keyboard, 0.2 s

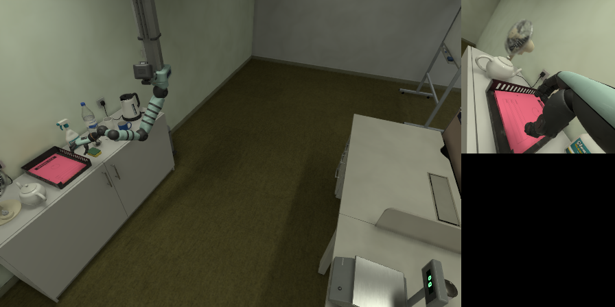R -1076 1171 1358, -44 88 -17, -82 -47 -33, 56, tips 15 11 125, 24 82 125, 5 82 125, -14 83 122, -35 82 110. Base. Camera 1386, 0 65 76, 100 0 0

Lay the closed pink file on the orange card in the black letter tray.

esc
